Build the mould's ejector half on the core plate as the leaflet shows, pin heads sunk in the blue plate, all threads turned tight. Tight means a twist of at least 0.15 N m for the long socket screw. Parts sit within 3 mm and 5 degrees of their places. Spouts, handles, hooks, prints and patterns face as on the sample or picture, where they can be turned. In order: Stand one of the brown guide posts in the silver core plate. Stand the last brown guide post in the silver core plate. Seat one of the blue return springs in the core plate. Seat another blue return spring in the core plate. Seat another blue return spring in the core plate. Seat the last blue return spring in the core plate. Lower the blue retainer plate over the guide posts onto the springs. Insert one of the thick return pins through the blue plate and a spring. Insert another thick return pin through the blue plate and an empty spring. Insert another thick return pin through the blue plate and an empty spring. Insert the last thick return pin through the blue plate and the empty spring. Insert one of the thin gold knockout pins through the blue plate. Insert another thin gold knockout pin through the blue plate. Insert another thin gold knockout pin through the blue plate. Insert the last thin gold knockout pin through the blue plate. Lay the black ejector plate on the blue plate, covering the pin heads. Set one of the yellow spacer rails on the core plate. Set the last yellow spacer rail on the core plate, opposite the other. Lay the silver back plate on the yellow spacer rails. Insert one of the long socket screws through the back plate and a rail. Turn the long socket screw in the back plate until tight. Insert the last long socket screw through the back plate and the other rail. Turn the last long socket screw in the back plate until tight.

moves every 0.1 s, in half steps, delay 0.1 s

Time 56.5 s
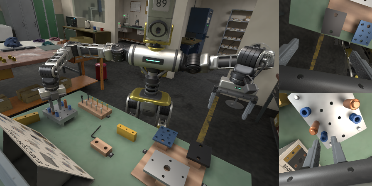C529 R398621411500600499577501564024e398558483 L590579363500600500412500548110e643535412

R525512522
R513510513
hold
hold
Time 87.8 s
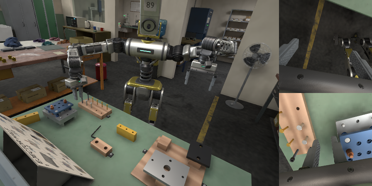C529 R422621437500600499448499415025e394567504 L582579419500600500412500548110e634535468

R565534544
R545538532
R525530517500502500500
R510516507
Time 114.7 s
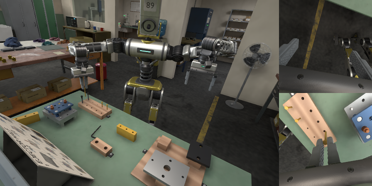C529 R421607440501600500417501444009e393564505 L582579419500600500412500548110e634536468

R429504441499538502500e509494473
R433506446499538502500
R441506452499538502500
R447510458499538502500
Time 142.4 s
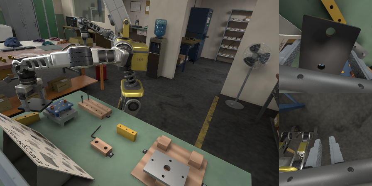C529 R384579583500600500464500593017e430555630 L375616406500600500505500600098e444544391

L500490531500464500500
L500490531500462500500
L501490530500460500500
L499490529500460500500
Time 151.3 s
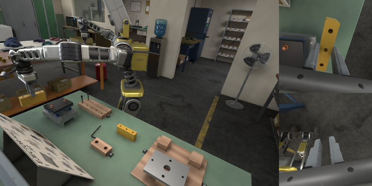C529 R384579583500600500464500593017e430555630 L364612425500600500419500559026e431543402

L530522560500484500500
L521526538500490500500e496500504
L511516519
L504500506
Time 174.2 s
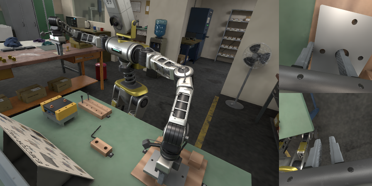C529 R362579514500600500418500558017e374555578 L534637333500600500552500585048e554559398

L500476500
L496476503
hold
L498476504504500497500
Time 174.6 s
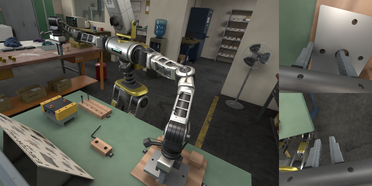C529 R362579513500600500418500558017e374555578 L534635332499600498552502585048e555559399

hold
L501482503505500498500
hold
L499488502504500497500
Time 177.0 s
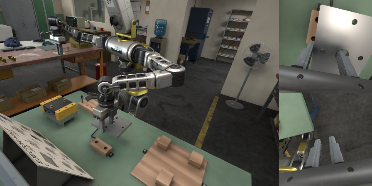C529 R362579513500600500418500558017e374555578 L465620382501600500550500586048e536555390

L420480560e421488483
L419480562e424490486
L420480560503500499500e417488492
L420482560e417492496
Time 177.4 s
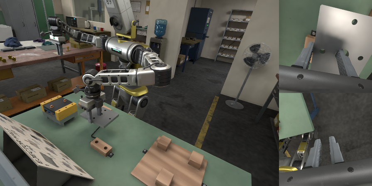C529 R362579513500600500418500558017e374555578 L450619392501600500550500586048e519553387

L420482560e414490501
L420480560e409492508
L420480560e408494514
L422482561e411494520
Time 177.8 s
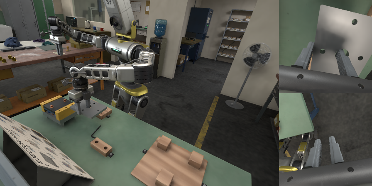C529 R362579513500600500418500558017e374555578 L433617405501600499550500587048e499553388

L422482561504500500500e413494525
L421482559e415496531
L421480559e414496537
L423486560e417498543
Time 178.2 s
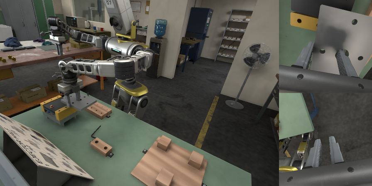C529 R362579513500600500418500558017e374555578 L415616417500600500550500587048e481552395

L425488559e423504546
L438496547e435504543
L455502536
L479502519
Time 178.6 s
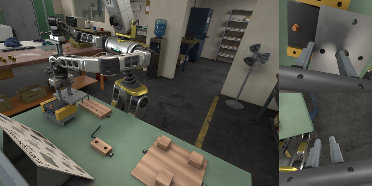C529 R362579514500600500418500558017e374555578 L400617429501600500550500587048e467553404

L495492506503500499500
hold
hold
hold
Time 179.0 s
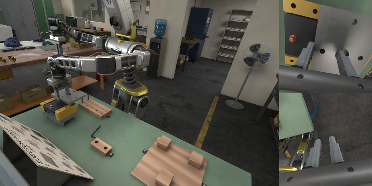C529 R362579514500600500418500558017e374555578 L399617429500600500550500587048e466554405

hold
hold
L503488504
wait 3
L487488478
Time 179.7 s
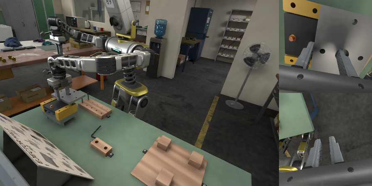C529 R362579514500600500418500558017e374555578 L399617430500600500550500587048e466554405

L473490452504502497500
L465492437
L465494442503504499500
L475492456
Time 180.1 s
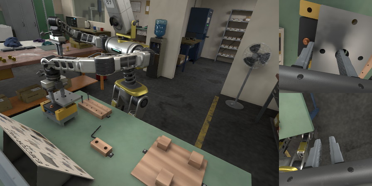C529 R362579513500600500418500558017e374555578 L393618420501600500551499586048e463556407

L487492478
L496492494
hold
L504488502504500497500
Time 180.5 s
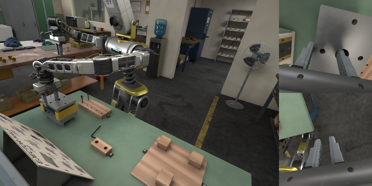C529 R362579513500600500418500558017e374555578 L390619415500600500552500585048e462557409

hold
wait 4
L503486504
hold
hold
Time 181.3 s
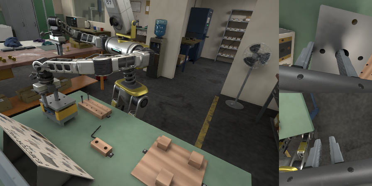C529 R362579513500600500418500558017e374555578 L390619415501600500552500585048e462557409

hold
L501496503
L501502503
L503508504
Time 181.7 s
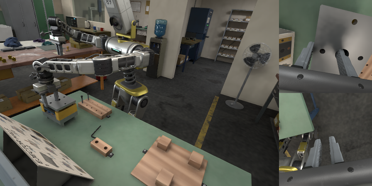C529 R362579514500600500418500558017e374555578 L390620415501600500552500585048e461557409

L504506502
L504500502
hold
hold
Re499500502 L504508502e501502498
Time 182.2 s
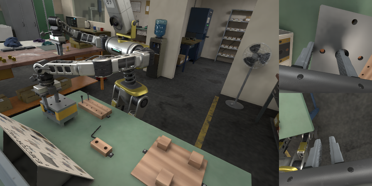C529 R362579514500600500418500558017e374555578 L390622415501600500552500585048e461558409

Re499500502 L505520503e501508498
L505522503e503510499
L505532503500500500510e504510497
L505532503500500500509
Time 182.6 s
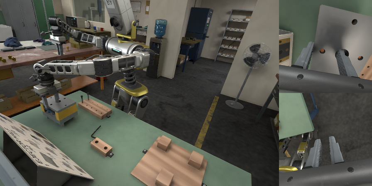C529 R362579514500600500418500558017e374555578 L390622415500600500552500585048e461558409

hold
hold
L503520499498500499500
L501510498
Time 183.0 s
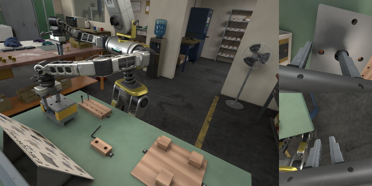C529 R362579514500600500418500558017e374554578 L390623415500600501552499585057e461558409

L501498498
L500486500
L498478499
L500484500
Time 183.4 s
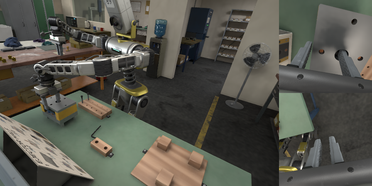C529 R362579514500600500418500558017e374554578 L390621415500600500552500585057e461557409

L500494500
hold
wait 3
L498502499
L499504497
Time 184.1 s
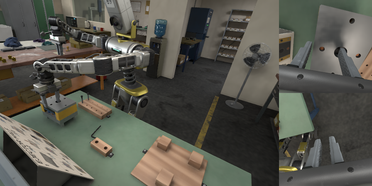C529 R362579514500600500418500558017e374554578 L390620415500600500552500585057e461557409

hold
hold
L498500499
hold
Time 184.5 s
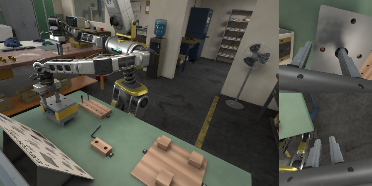C529 R362579514500600500418500558017e374554578 L390620415500600500552500585057e461557409

L499488502500498500500
L501464503500494500500
L508448511500486500500
L519456530500474500500
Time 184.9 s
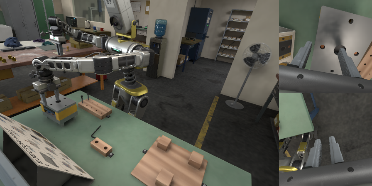C529 R362579514500600500418500558017e374554578 L390614416500600500548500588057e462554408

L528476550500466500467
L536496565500462500500e519482485
L542508573500462500500
L544514576501462498500
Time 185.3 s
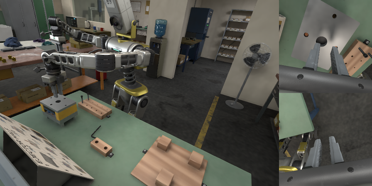C529 R362579514500600500418500558017e374554578 L398612428500600499523500597024e466550405

L543516575501462498500
L540516572502462501500
L538516566502462501500
L536514561500462500500e496496504
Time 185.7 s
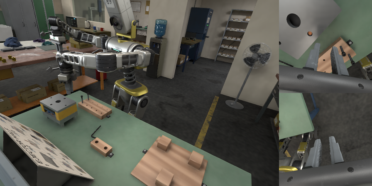C529 R362579514500600500418500558017e374554578 L406615444500600500496500600024e466551404

L532516557501462498500
L527518549501462498500
L524528541500470500500
L520538532500484500500
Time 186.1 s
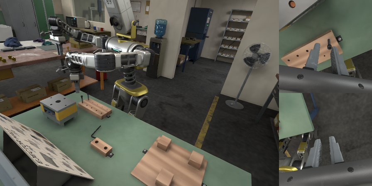C529 R362579514500600500418500558017e374554578 L412619454500600500471500596024e464552406

L512538522
L506522510
hold
hold
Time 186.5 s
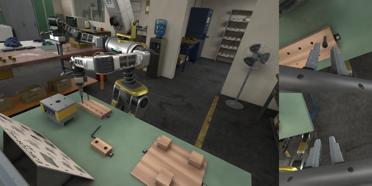C529 R362579514500600500418500558017e374554578 L414624457500600500469500595024e463554407

hold
hold
L498510499
L498522499
L500528500
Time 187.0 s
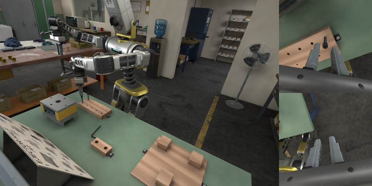C529 R362579514500600500418500558017e374554578 L414626457501600500469500595024e463556407

L500524500
L500516500
hold
hold
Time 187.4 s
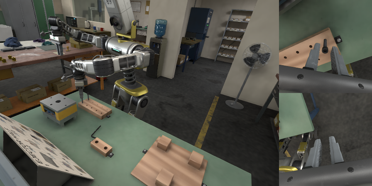C529 R362579514500600500418500558017e374554578 L414630457500600500469500595024e463558407

L500498500500500500476
hold
hold
hold
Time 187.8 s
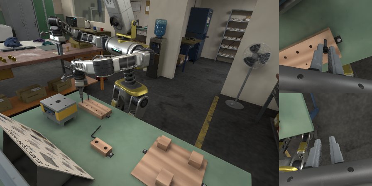C529 R362579514500600500418500558017e374554578 L414630457500600500469500595012e463558407

L500496500
Re500500500 L500470500e504478497
L498440499500498500500e504460497
L497414496500490500500
L492400494500480500500
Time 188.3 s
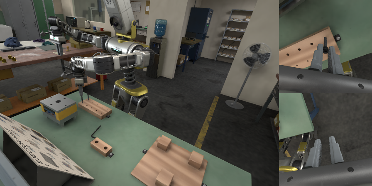C529 R362579514500600500418500558017e374554578 L414621457500600500467500595012e464551407

L478402482500472500500
L460412468500468500500
L439434451500466500500
L426454442500468500500e481478524
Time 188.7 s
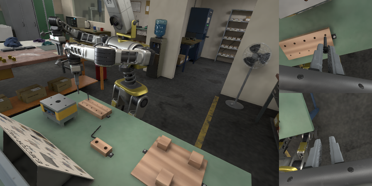C529 R362579514500600500418500558017e374554578 L408601452500600500448500586012e464543408

L424468441500468500500
L430474444500466500500
L434478449499464502500
L439482451499462502500
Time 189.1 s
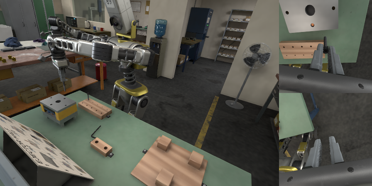C529 R362579514500600500418500558017e374554578 L392594440501600501429500570012e458541414

L449494459499464502500
L456508467499468502500
L468530475497480501500
L480544483
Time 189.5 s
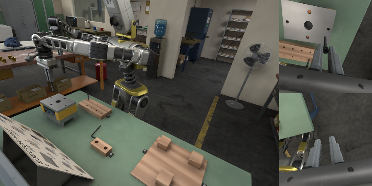C529 R362579514500600500418500558017e374554578 L382594432500600501414500551012e453544421

L490534493
L496514498500500500500
L500500500
hold
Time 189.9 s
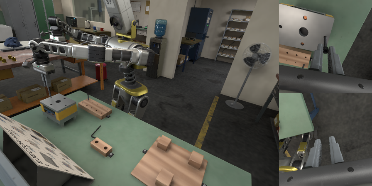C529 R362579514500600500418500558017e374554578 L380600430500600500413500550012e452547422

hold
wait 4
L500506500
L502514501
L502520501
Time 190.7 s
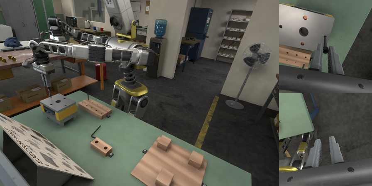C529 R362579514500600500418500558017e374554578 L380600430500600500413500550012e452547422

L500522500
L500520500
L499516502e500504500
L500510500e500500500
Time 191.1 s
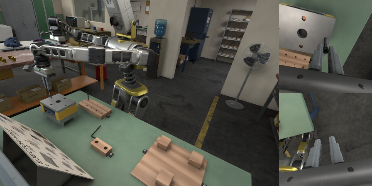C529 R362579514500600500418500558017e374554578 L380605430500600500413500550012e452549421

Le500500500
hold
hold
L500518500
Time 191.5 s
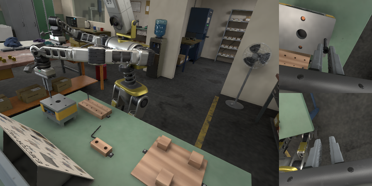C529 R362579514500600500418500558017e374554578 L380606430500600500413500550012e452549421

L500536500
L500548500
L500546500
L500536500
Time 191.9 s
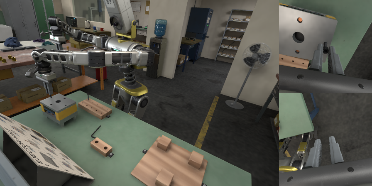C529 R362579514500600500418500558017e374554578 L380615430500600500413500550012e452554421

L500522500
L500510500
hold
hold
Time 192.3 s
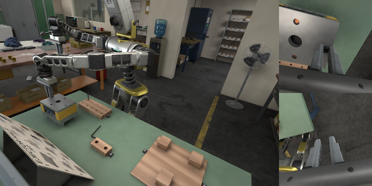C529 R362579514500600500418500558017e374554578 L381618430500600500413500550012e452556421

L500500500500546500500e499494502
L500500500500592500500
L500500500500612500500
L500500500500614500500
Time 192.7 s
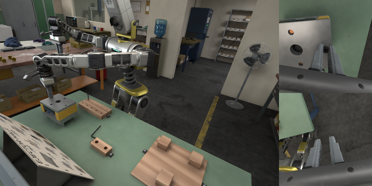C529 R362579514500600500418500558017e374555578 L381618430500600500450500587012e452556421

L500500500500616500500e499498502
L499498502500614500500
L499498502500614500500
L499498502500614500500
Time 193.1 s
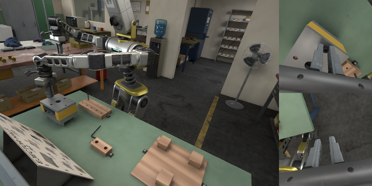C529 R362579514500600500418500558017e374554578 L381618430500600500531500595012e452556421

L499498502500614500500e497502501
L499498502500614500500
L499498502500614500500
L499498502500616500500e497498501
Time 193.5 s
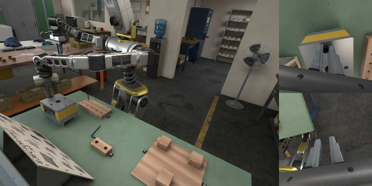C529 R362579514500600500418500558017e374554578 L380618430500600500595500532012e452557421

L499498502500616500500
L499498502500614500500
L499498502500614500500
L499498502500614500500e497498501
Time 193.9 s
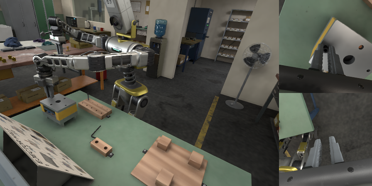C529 R362579514500600500418500558017e374554578 L380618430500600500592500460012e452558421

L499498502500614500500
L499498502500614500500
L499498502500614500500
L500498500500600500510e498494499
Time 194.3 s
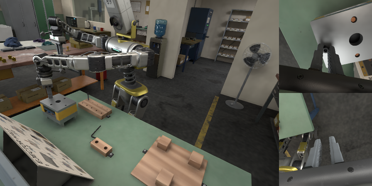C529 R362579514500600500418500558017e374554578 L380618430500600500532500405012e452558421

L500496500500522500506
L500496500498438499500
L502500501500394500500
L502502501500386500500
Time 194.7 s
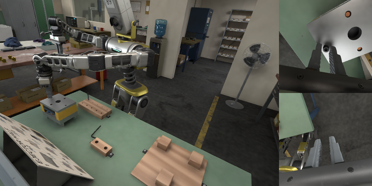C529 R362579514500600500418500558017e374555578 L380617430500600500552500415018e452557421

L501500498500386500500e500498500
L500500500500386500500
L500500500500386500500e498494499
L500502500500386500500
